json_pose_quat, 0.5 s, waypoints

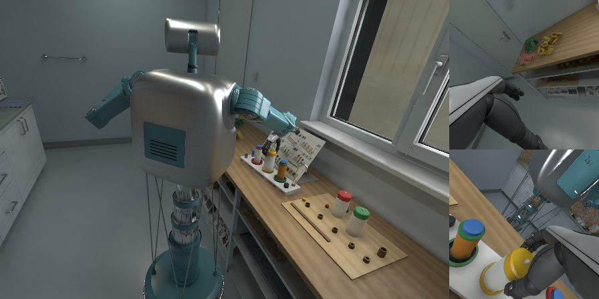R 468 -300 154, 0 0 -100, -79 62 0, 67, tips 15 6 125, 24 88 126, 6 87 126. L 329 482 281, 0 0 -100, -100 0 0, 96, tips 15 12 123, 21 -106 124, 4 -106 125. Base. Camera -800 -471 741, 85 31 -43, 38 -92 8
{"right": {"position": [0.468, -0.300, 0.154], "rotation": [0.002, 0.438, -0.899, 0.000], "gripper": 0.067, "thumb": [0.015, 0.006, 0.125], "index": [0.024, 0.088, 0.126], "middle": [0.006, 0.087, 0.126]}, "left": {"position": [0.329, 0.482, 0.281], "rotation": [0.000, 0.707, -0.707, 0.000], "gripper": 0.096, "thumb": [0.015, 0.012, 0.123], "index": [0.021, -0.106, 0.124], "middle": [0.004, -0.106, 0.125]}, "base": [0.000, 0.000, 0.000]}

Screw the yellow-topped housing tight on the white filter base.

{"right": {"position": [0.468, -0.299, 0.153], "rotation": [0.002, 0.427, -0.904, 0.000], "gripper": 0.053, "thumb": [0.015, 0.012, 0.125], "index": [0.024, 0.081, 0.126], "middle": [0.006, 0.082, 0.126]}}
